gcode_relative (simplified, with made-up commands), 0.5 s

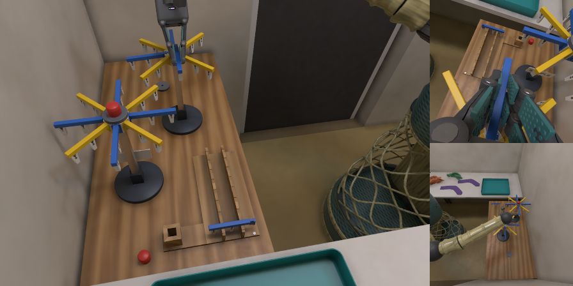R 892 -364 1043, 13 60 -79, 98 -21 0, 11. Base. Camera 1056 314 1497, -24 -60 -76, -93 37 0

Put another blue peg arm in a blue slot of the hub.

G91 G1 X5.4 Y1.4 Z-2.9 A0.0 B0.0 C0.5 S0.4
